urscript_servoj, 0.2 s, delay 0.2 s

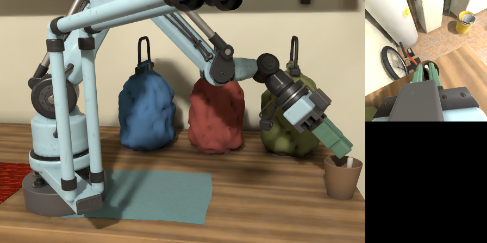R joints 25 32 136 -34 54 50, 436 -316 979, 33 -66 -67, -90 -44 0, 17. Camera -223 -713 1234, 56 78 -27, 81 -58 -1
servoj([0.4436, 0.5548, 2.3745, -0.5986, 0.9506, 0.8641])
rq_move(209)

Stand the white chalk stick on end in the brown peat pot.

servoj([0.4030, 0.3403, 2.1944, -0.6192, 0.9741, 0.9038])
rq_move(94)
